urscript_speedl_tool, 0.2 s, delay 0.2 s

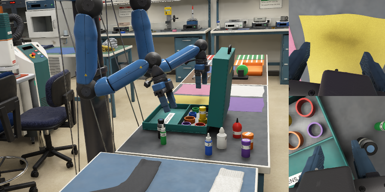R 87 463 1405, 29 94 -18, -54 0 -84, 52. L 303 484 1869, 0 100 0, -48 0 -88, 94. Base. Camera 586, -2 28 96, 100 6 0

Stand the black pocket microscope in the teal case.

speedl(in_tool([-0.043, 0.107, 0.104, -0.08, -0.02, 0.16]), a=5) # right
rq_move(113) # right
speedl(in_tool([0.000, 0.000, 0.000, 0.00, 0.00, 0.00]), a=5) # left
rq_move(0) # left
set_base([0.000, 0.000, 0.00])
